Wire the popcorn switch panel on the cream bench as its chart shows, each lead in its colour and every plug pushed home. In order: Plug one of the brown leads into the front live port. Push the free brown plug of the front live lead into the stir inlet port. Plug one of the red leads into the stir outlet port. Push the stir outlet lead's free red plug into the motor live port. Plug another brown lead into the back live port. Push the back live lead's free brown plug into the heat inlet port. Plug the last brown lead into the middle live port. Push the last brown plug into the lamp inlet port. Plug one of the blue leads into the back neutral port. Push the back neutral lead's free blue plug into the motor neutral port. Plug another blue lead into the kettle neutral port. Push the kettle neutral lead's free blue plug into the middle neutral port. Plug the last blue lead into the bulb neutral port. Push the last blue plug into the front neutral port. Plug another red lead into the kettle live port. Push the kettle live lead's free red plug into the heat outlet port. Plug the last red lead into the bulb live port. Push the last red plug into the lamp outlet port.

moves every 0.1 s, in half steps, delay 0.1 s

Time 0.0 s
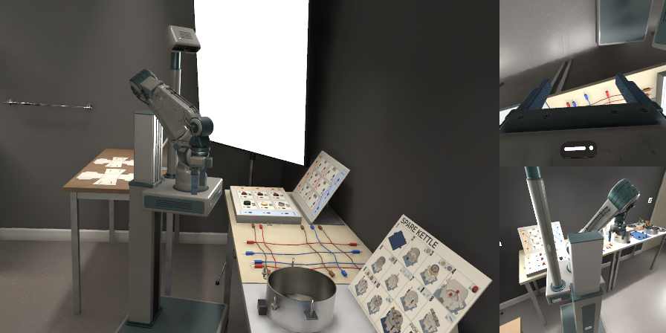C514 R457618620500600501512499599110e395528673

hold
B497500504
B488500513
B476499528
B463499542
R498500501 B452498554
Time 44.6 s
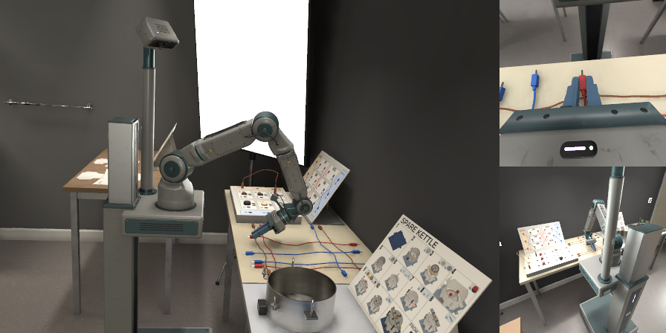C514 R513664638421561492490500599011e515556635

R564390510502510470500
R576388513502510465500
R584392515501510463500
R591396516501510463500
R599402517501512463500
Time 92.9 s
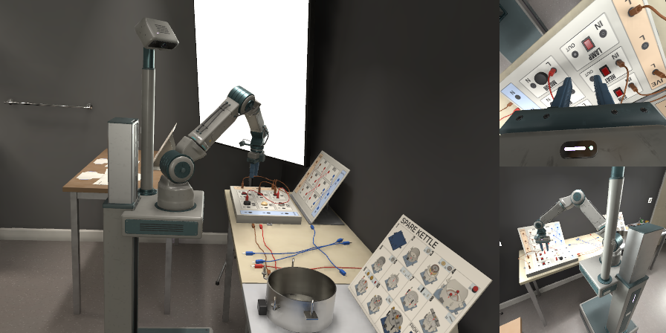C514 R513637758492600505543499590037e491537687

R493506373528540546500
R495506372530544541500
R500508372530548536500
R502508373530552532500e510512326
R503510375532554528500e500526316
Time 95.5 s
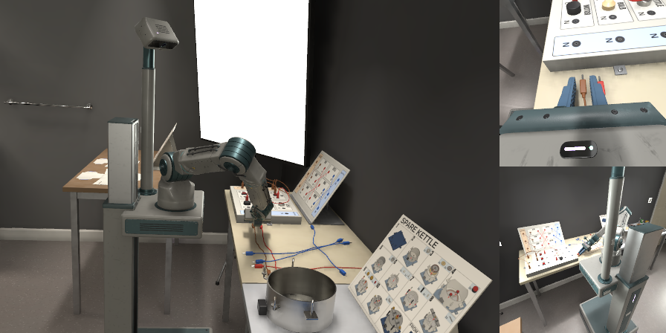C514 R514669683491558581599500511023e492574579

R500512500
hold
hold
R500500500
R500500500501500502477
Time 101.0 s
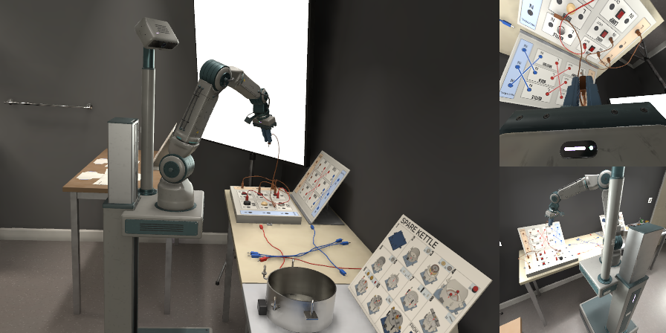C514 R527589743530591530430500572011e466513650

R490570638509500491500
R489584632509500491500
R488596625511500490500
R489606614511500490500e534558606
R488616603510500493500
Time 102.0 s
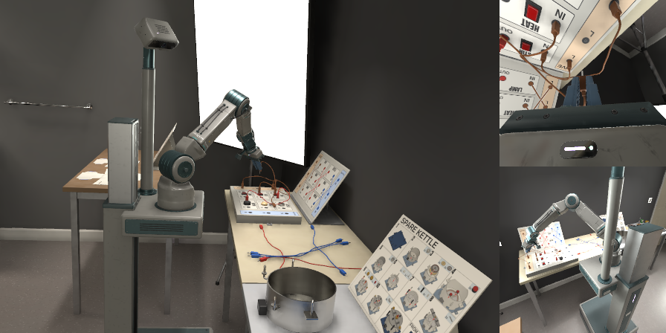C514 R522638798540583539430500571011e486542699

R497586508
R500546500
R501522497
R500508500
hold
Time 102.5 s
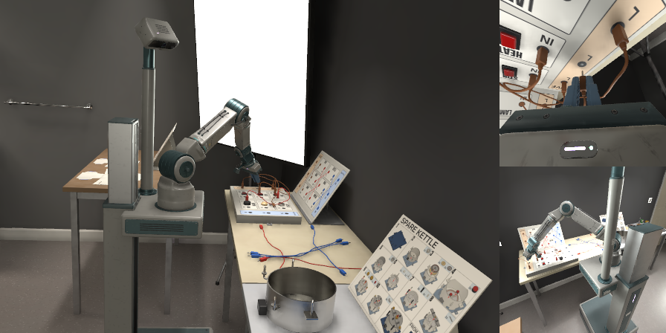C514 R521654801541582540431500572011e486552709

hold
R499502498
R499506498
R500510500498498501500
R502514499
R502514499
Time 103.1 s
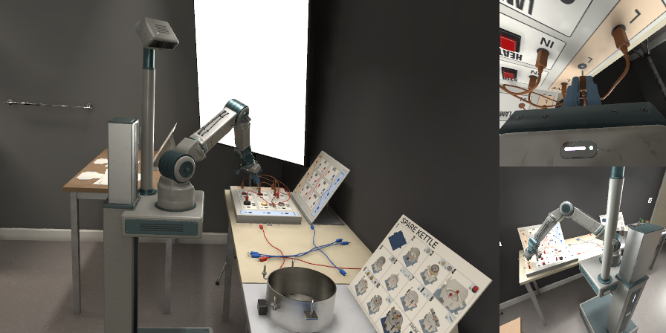C514 R521655801541582540430500572011e486553709

R500514500
R498512501
R500512500
R502512499
hold
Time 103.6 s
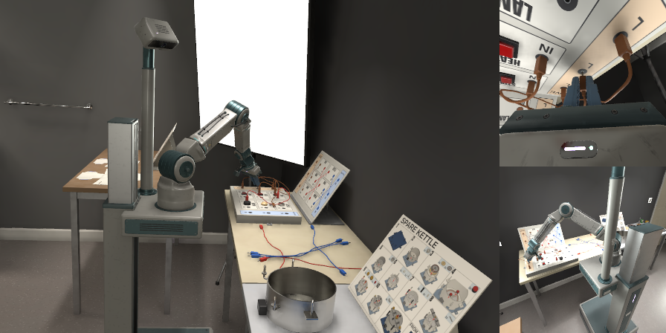C514 R521658801540582540430500571011e486554711

hold
R502516499
R502526499
R502532499
R502536499
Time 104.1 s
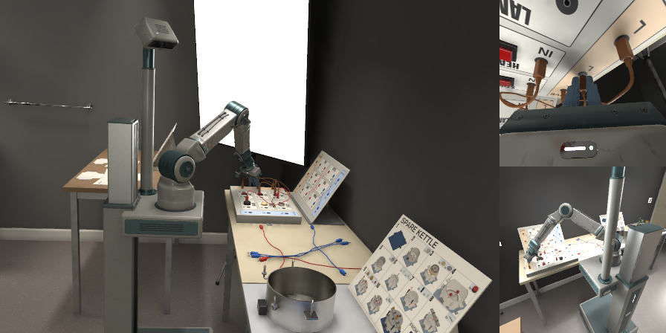C514 R521659801541582540430500571011e486555711

R502540499
R502534499
hold
hold
hold
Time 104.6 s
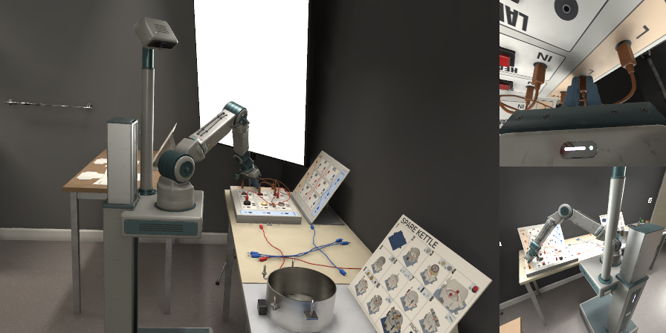C514 R521661801542581541430500571011e485556713

R502524499
R502516499
R501506497
R501500497
R501498497
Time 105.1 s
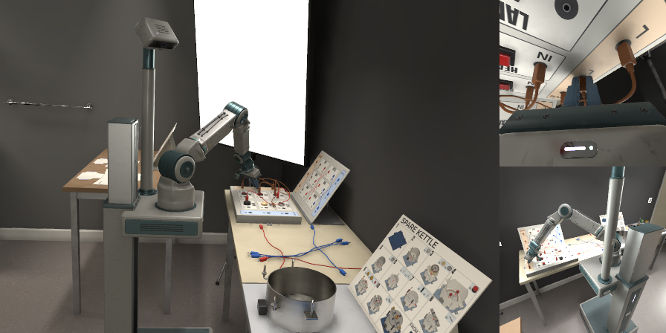C514 R521661801541582540430500571011e485556712

hold
hold
R501498497500502500516
hold
hold
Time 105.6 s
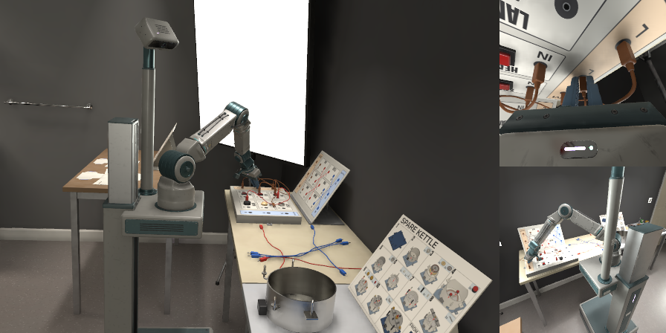C514 R521661801541582540430500572026e486556712

hold
R497496499
R495488496
R492472493
R487454489
R486432485498500501510
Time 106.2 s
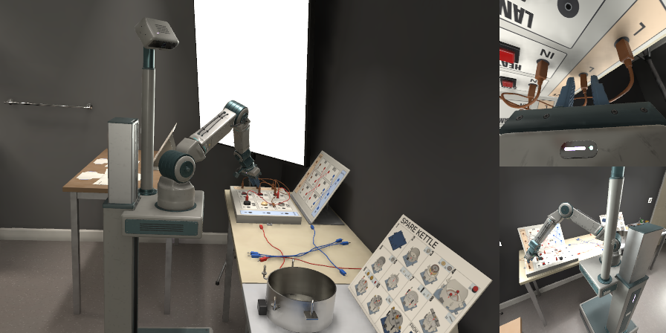C514 R521658800541582540430500572027e485553711

R486414482e500450453
R490410476493498508500e514458444
R495422464482496518500e532474441
R501444450470492529500e551500447
R505470435457490540500e565530460
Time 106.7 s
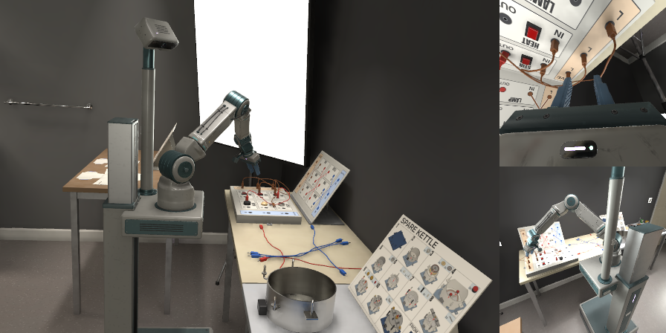C514 R517639794536587535430500571037e487543699

R508490419448486547500
R512500404443480552500
R517500388442474550500
R524498371441468544500
R531496358442462536500e532542493
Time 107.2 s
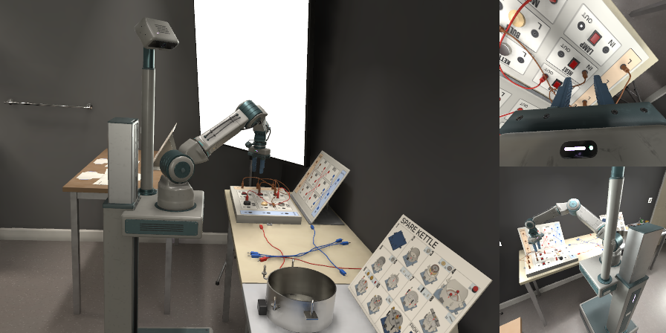C514 R520635773497600496420500560037e501553693

R536496351446458530500e529532487
R540496354449456524500e522518482
R539496365455456517500e515506481
R536496382463460510500
R532498396467464506500
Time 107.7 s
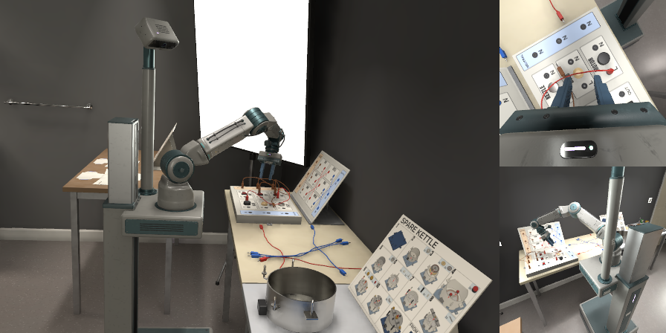C514 R528633738485585450404500529037e507559689

R529498408472470503500
R526498424479474502500e487474489
R522498442485480501500
R513498460488486499500
R509498478493492499500
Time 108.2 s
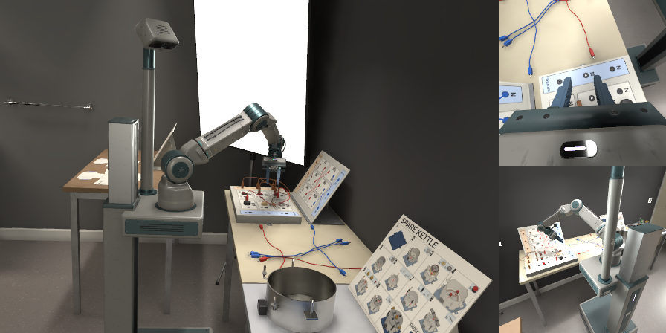C514 R535632716497572430400500505037e506553684

hold
hold
hold
R503512510498494501500
R506528524498488501500
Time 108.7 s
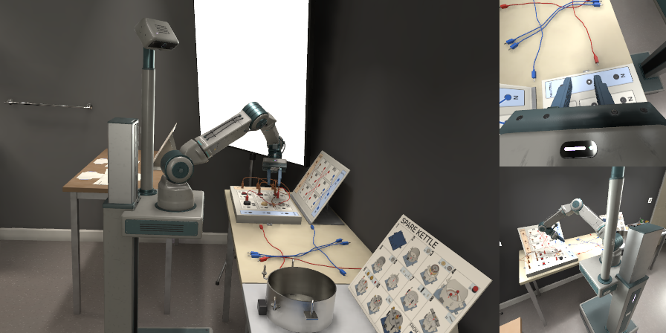C514 R536632714499569428400500501037e506553683

R509552540497482499500
R509568549497480499500
R510576546497480499500
R508572538497484499500
R505556522
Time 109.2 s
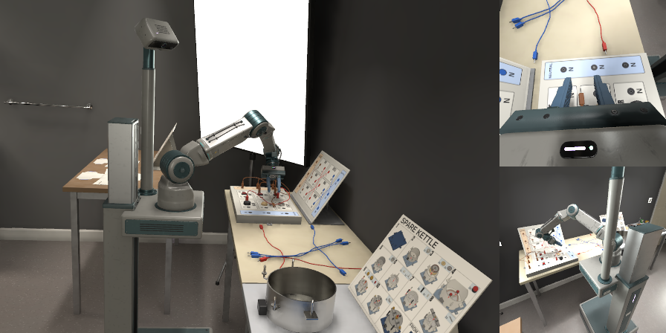C514 R538645723509568427401500487037e507563694

R501536511
R501516502
hold
hold
R500500500
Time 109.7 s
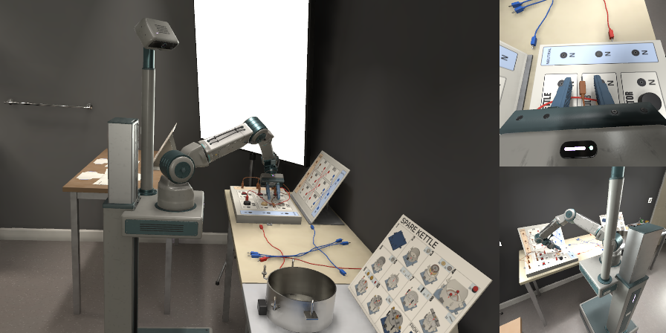C514 R539653726512567427401500483037e507570698

hold
R500504500500500500486
R502512499498500501500e507516501
R504524498497500499500
R505534497496502500500
R504532500
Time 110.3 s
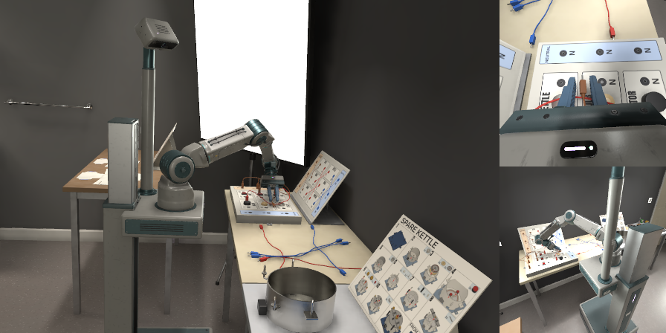C514 R540657726512566426401500484023e508572698

R502524499
R500514500
hold
hold
hold
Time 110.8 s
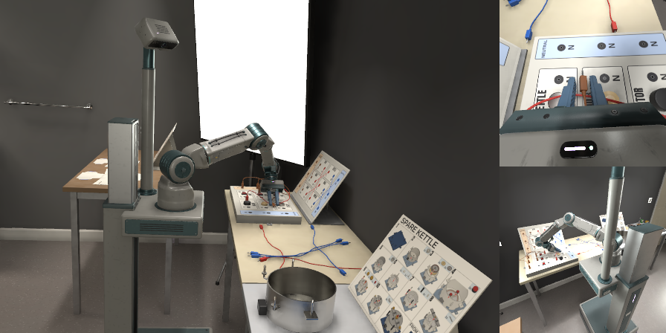C514 R540661726512565425401500484023e509576700

R500498500500500500477
hold
hold
hold
hold
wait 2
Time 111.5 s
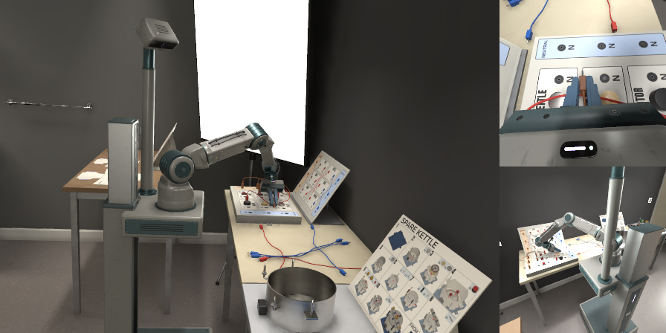C514 R540661726512565425401500484011e508576700

hold
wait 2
R498490501
R497478504
R495460512503504496500
R491444518507510492500
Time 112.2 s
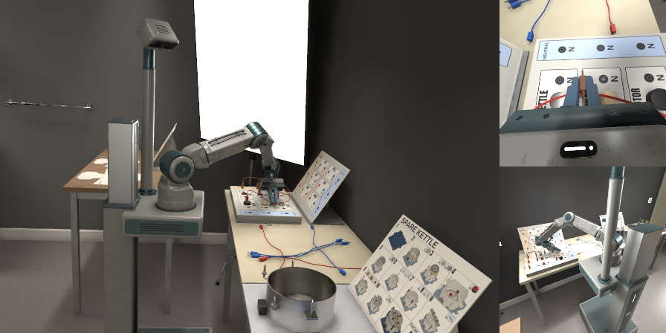C514 R540658727512565425401500484011e508575700

R485434528516520483500
R482434534523532475500
R479438542530544467500e485448483
R477446548536550461500
R470454551540554459500
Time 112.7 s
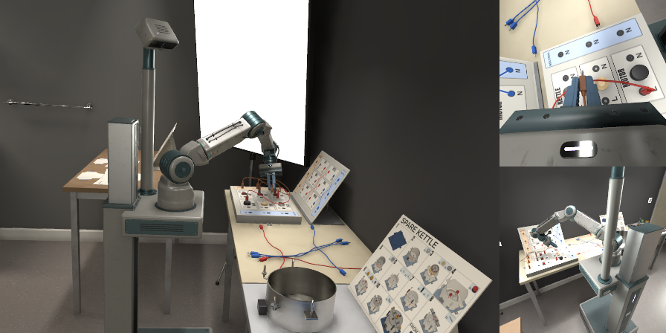C514 R535643735509576436403521512011e504563698

R466462556539556458500
R459474564539556458500
R457484569539556458500
R452488572541554457500
R450490573541554457500e455462512
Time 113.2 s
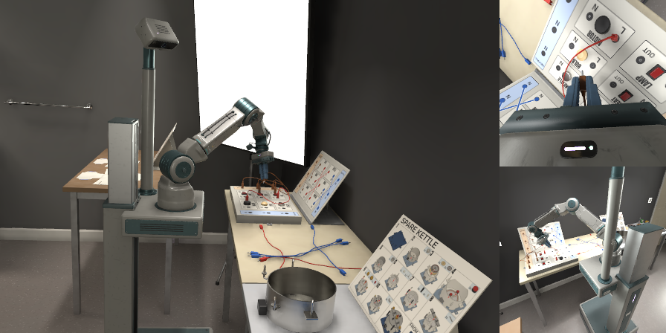C514 R526636751516590460434540563011e496550696

R445492573541554457500e451466518
R445494573541556457500
R444498571539556458500
R445504569539554458500
R450520564536550461500
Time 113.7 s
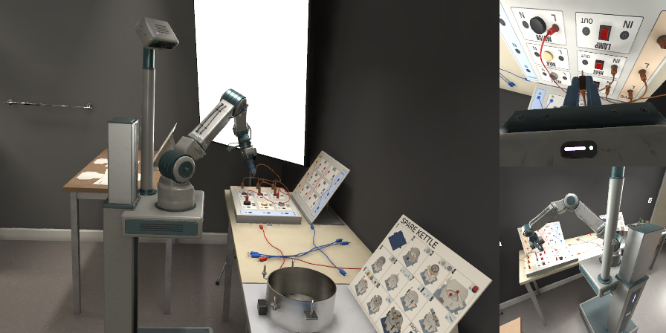C514 R512634769537591480487527595011e482542702

R455536557534544465500
R465558541526536471500
R473572527519526479500e475542551
R486570516511516487500e491542539
R493558508508508494500
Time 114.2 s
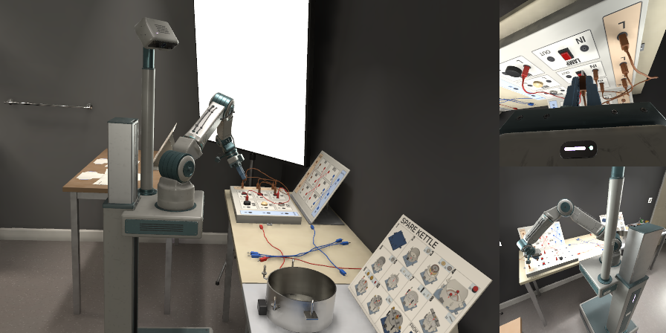C514 R503647781555583486521502598011e470547716

R498540501
R497524499
R500510500500500500500
hold
hold
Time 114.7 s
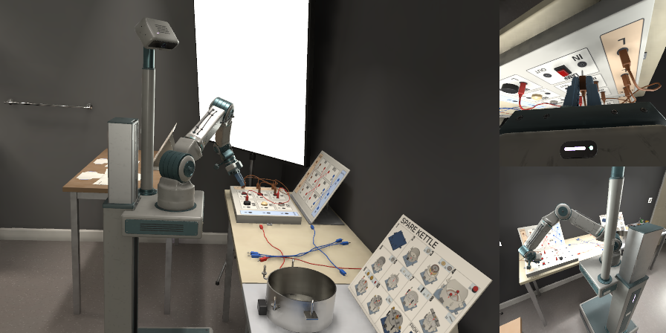C514 R503654782556582487523500597011e469553720

hold
R502504499
R502510499499500503500
R502514499
R500514500
R500516500
R500518500
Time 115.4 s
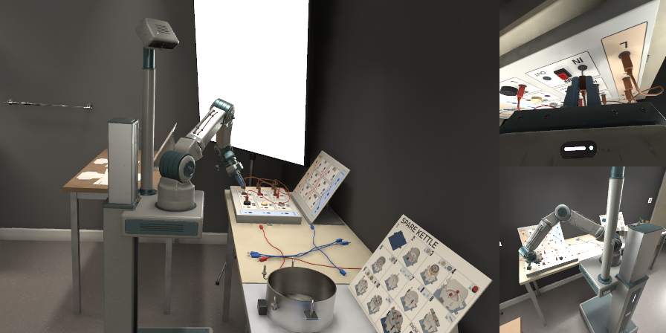C514 R503657782555582486524500597011e470554721

R500522500
R501530497
R501530497
R503532496
R503532496
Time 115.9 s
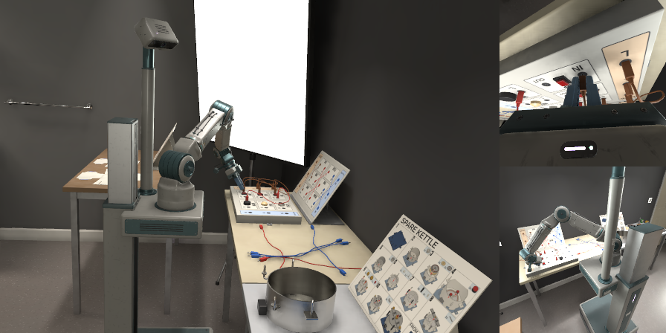C514 R502660782556582487523499597011e469556723

R503530496
hold
hold
R504522498
R503514496
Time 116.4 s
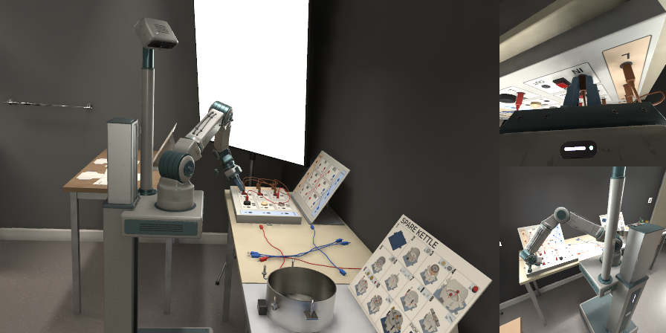C514 R502661782557581487523499597011e469557724

R501506497
R501498497
hold
hold
R501498497500500500516
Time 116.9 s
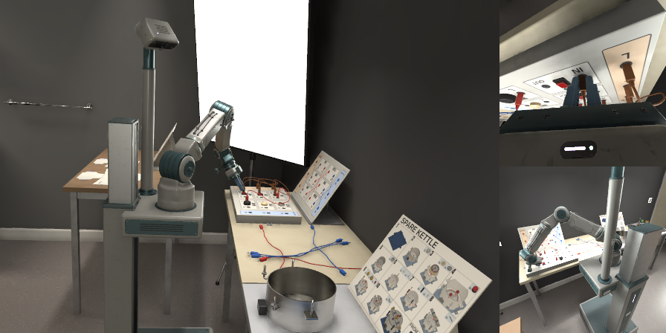C514 R502661782555582487523500597011e470556723

hold
hold
hold
R500498500
R498492501
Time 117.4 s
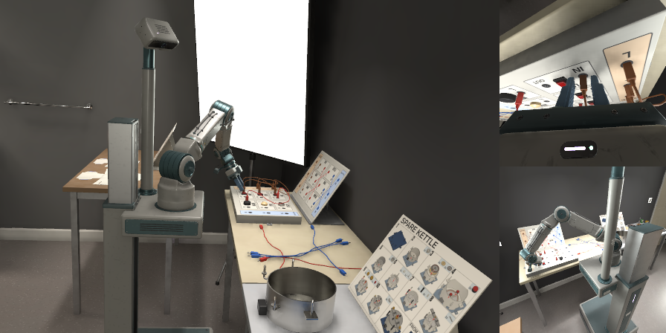C514 R502661782555582487523500597027e470556722

R494482501
R486464503
R482446505500500500509e494472485
R479424504501500502500e494462476
R484412499500500504500
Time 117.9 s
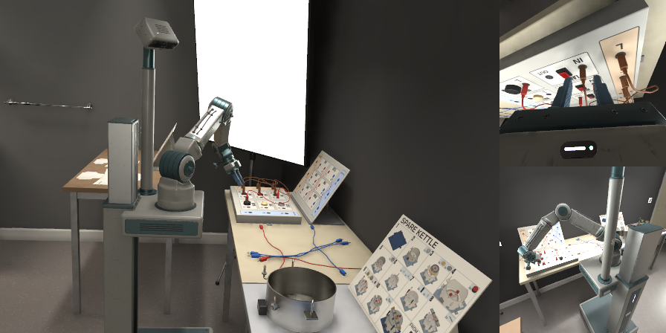C514 R499652782555582487523500597036e468552721

R491414482503498514500
R503432462506496529500
R523460434508492543500
R536484412510488551500
R545500394509482549500
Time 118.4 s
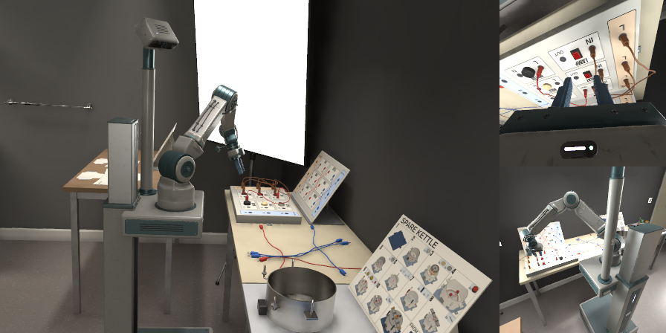C514 R500636773536593493519500598036e473538705

R548506383508476546500e580476376
R554510378505472540500
R559510373502470535500
R558510371500470531500
R556510372498470530500
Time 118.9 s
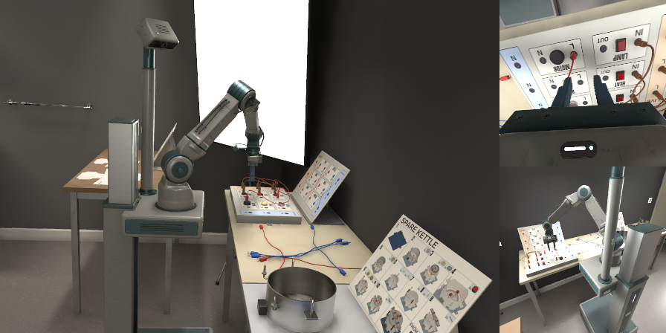C514 R513638743502600500496500600036e491532675

R558510371496470531500e556530399
R559510371495468530500e553538406
R559510371492468529500e547540415
R557510370492468529500e540540430
R557510370490468528500e537542441
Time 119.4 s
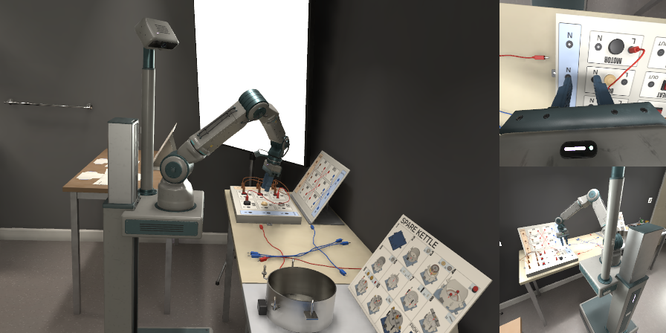C514 R527640710477597493470500595036e503538650

R560510368489466526500e531542450
R562508367487460522500e526542459
R561510365485456519500e525540465
R563510364484452517500
R566510365485448514500
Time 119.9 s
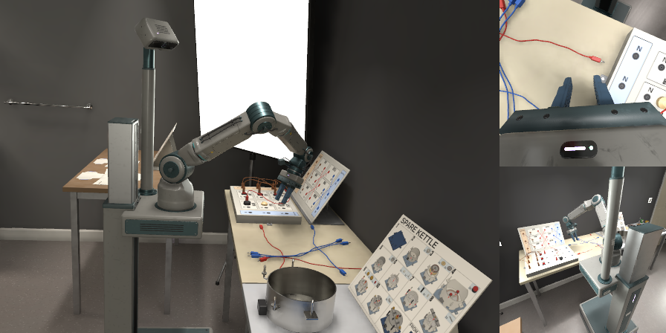C514 R542642677463589473440499580036e511548637

R568508366484446513500
R568508366481446512500e511524478
R570508365480446510500e509522478
R572510364480446508500e506518477
R573508366479446504500e500510478
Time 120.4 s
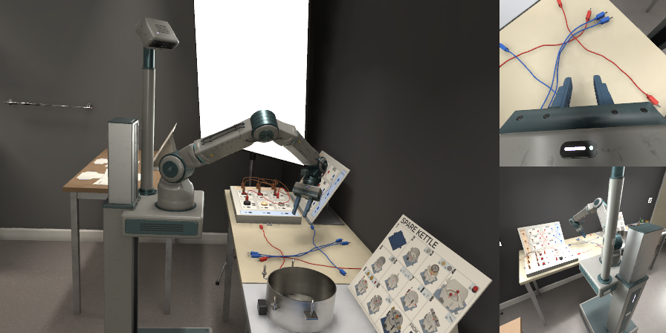C514 R559644642471579446411499546036e514555630

R574508368479446502500e498508474
R576510367479446502500e496508471
R577512370478444500500e495506469
R575522374479444498500e493508465
R572532382482446496500e494514462
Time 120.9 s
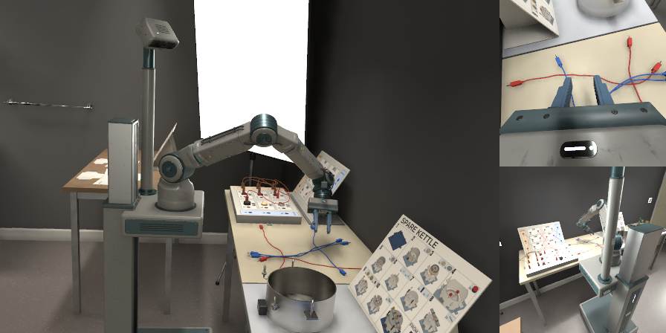C514 R577647609498566425400499502036e514558623

R565546395487452496500e499524462
R557554414488460495500e505534466
R541558441493472495500e510540475
R529554460495484496500e511540483
R518540477498492496500
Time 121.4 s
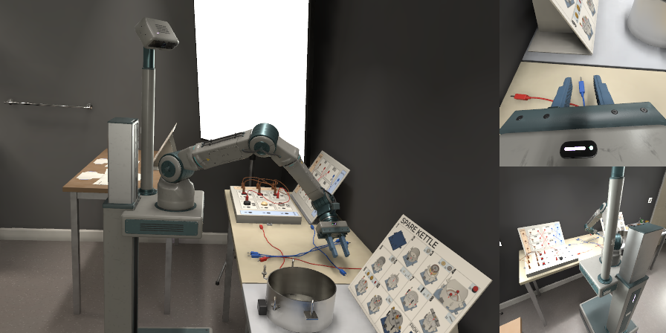C514 R590659586524558422404499471036e514565614

R510526488499496498500
R504512498
hold
R501500502
hold
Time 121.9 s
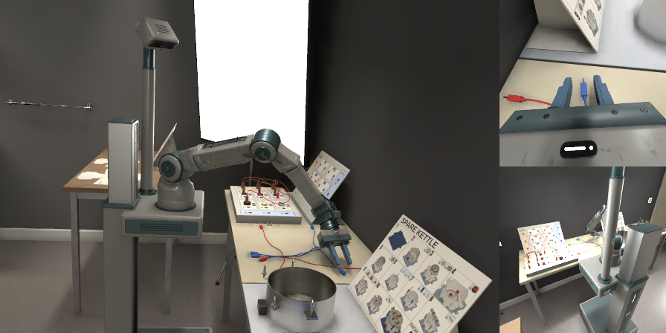C514 R592664584526557422405500468036e516570613

hold
R500510500500500500487
R500520500
R502530499
R501532497
R499528498
R500518500
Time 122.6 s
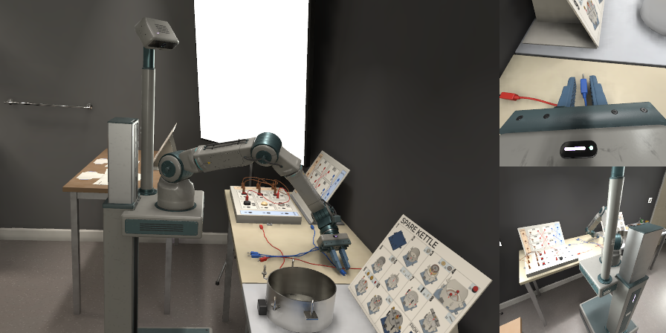C514 R592669583526557422405500468023e517574613

R500508500
R500502500
hold
R500500500500498500477
hold
